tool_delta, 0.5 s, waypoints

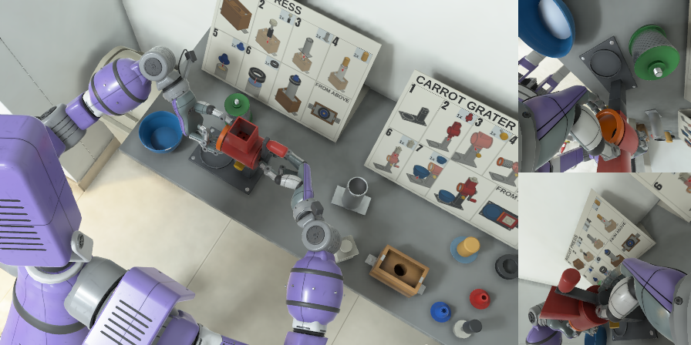R 7 1205 471, -85 0 52, 49 35 80, 22, tips 14 27 124, 24 63 125, 6 66 125, -10 43 56. L -92 1207 533, 85 0 -52, 24 -89 39, 67, tips 16 -6 124, 23 -88 125, 6 -89 125, -10 -40 63. Base. Camera 1369, -1 94 34, 100 1 0

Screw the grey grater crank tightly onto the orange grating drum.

R499500500499500603485t503522493i498490497m500488495r500499500 L501499500500500610485t500476498i499511500m500512499r500499495 B500500500
